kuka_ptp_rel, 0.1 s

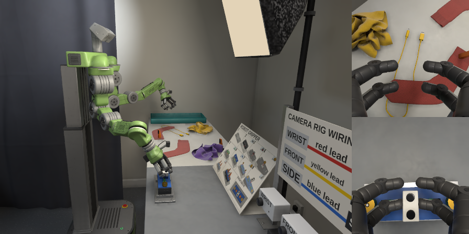R joints 60 -21 87 35 59 -99 63, 431 -560 81, 56 -2 -83, -3 -100 1, 16, tips 18 -16 131, 18 16 130, -18 17 131, -18 -17 131. L joints 36 -6 88 33 89 -137 70, 536 350 191, 37 -44 -82, -77 -64 0, 34, tips 18 25 131, 18 -25 130, -18 -25 130, -18 25 130. Torso joints 693. Base. Camera 334 -1549 604, 12 96 -25, 99 -12 2

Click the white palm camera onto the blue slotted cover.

R: GRIP(15.6)
L: PTP_REL {A1 0.00, A2 -0.05, A3 0.05, A4 0.02, A5 0.01, A6 -0.02, A7 0.02}
L: GRIP(33.8)
